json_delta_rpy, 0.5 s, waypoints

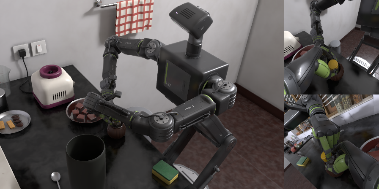R 357 -100 929, -14 91 -40, 99 15 1, 21, tips 16 22 124, 16 72 125, 6 45 63, -10 43 56, -22 42 51. L 358 -93 958, -39 21 -89, 47 88 0, 20, tips 16 -23 124, 16 -71 125, 7 -45 63, -10 -43 56, -22 -42 51. Camera 943 839 1870, -50 -64 -58, -81 58 6

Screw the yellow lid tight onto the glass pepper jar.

{"right": {"position": {"x": -1.0, "y": 0.4, "z": -1.5}, "rotation": {"roll": -0.2, "pitch": 0.1, "yaw": 0.1}, "grip": 0.06, "thumb": {"thumb_x": 0.7, "thumb_y": 19.3, "thumb_z": -4.8}, "index": {"index_x": 1.7, "index_y": -19.3, "index_z": -5.0}, "middle": {"middle_x": 0.4, "middle_y": -0.2, "middle_z": 0.1}, "ring": {"ring_x": -0.1, "ring_y": 0.3, "ring_z": -0.2}, "little": {"little_x": 0.4, "little_y": 0.0, "little_z": 0.0}}, "left": {"position": {"x": 0.0, "y": -0.9, "z": -1.0}, "rotation": {"roll": 0.0, "pitch": 0.3, "yaw": 19.2}, "grip": 0.33, "thumb": {"thumb_x": -1.0, "thumb_y": 8.9, "thumb_z": 0.1}, "index": {"index_x": -1.0, "index_y": -7.0, "index_z": 0.0}, "middle": {"middle_x": 0.0, "middle_y": 0.0, "middle_z": 6.0}, "ring": {"ring_x": 0.0, "ring_y": 3.0, "ring_z": 4.0}, "little": {"little_x": 1.0, "little_y": 2.0, "little_z": 5.0}}}
